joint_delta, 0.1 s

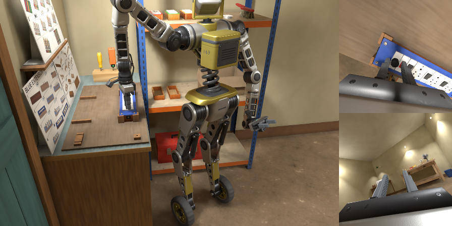R joints -21 21 -79 38 96 -102 28, -292 -202 781, -84 22 49, 12 97 -22, 40. L joints 2 133 -78 138 -108 11 -74, 102 447 918, 0 0 -100, 98 -19 0, 31. Torso joints 467. Base. Camera -1000 944 1504, 73 -50 -47, -57 -82 -1

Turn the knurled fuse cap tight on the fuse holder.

L595488459500545566700500 B500500500
